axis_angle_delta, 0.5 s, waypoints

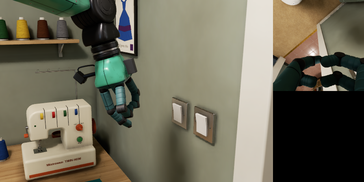R 274 422 1302, 26 8 -96, -11 99 5, 0, tips 0 1 146, 18 11 108, -18 11 108, -18 -11 108. Camera 494 -124 1505, -33 92 -22, 94 34 0

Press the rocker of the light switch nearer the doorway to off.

position: 6.7 8.2 -2.4; rotation: 0.23 -0.77 0.59 22.3; thumb: 0.0 0.0 0.0; index: 0.0 0.0 0.0; middle: 0.0 0.0 0.0; ring: 0.0 0.0 0.0
